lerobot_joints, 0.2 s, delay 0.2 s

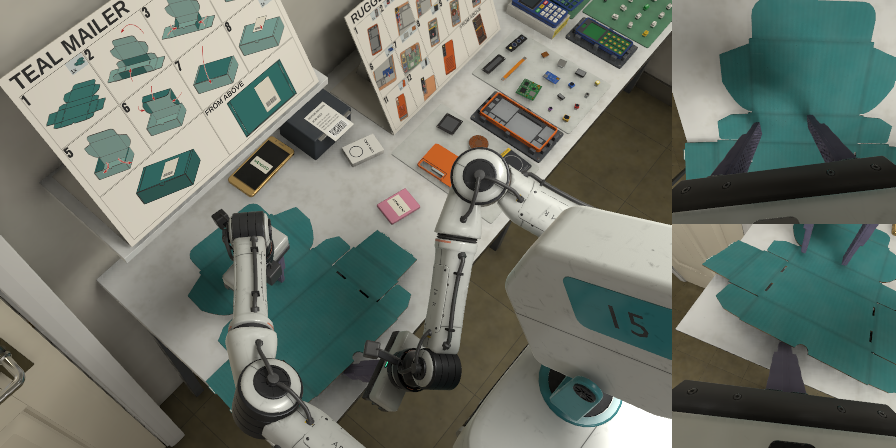R joints 97 -6 -118 117 51 -74 119, 362 78 837, 51 15 -85, 29 -96 0, 0. L joints 92 7 -110 51 104 -76 49, 591 82 850, 0 0 -100, 12 -99 0, 80. Torso joints 351. Base. Camera 134 371 2100, 32 -35 -88, -73 -68 0
{"right_j1.pos": 96.7, "right_j2.pos": -5.7, "right_j3.pos": -118.0, "right_j4.pos": 116.8, "right_j5.pos": 50.7, "right_j6.pos": -74.0, "right_j7.pos": 118.6, "right_grip.pos": 0, "left_j1.pos": 91.8, "left_j2.pos": 7.2, "left_j3.pos": -110.4, "left_j4.pos": 51.0, "left_j5.pos": 104.3, "left_j6.pos": -75.6, "left_j7.pos": 48.6, "left_grip.pos": 62, "t1.pos": 351.4, "forward.pos": 0.0, "left.pos": 0.0, "turn_left.pos": 0.0}

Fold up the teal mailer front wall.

{"right_j1.pos": 97.0, "right_j2.pos": -5.6, "right_j3.pos": -117.8, "right_j4.pos": 117.1, "right_j5.pos": 50.8, "right_j6.pos": -74.0, "right_j7.pos": 118.5, "right_grip.pos": 0, "left_j1.pos": 97.5, "left_j2.pos": 15.5, "left_j3.pos": -111.7, "left_j4.pos": 75.2, "left_j5.pos": 102.7, "left_j6.pos": -72.9, "left_j7.pos": 56.8, "left_grip.pos": 62, "t1.pos": 349.2, "forward.pos": -0.2, "left.pos": 0.0, "turn_left.pos": 0.0}
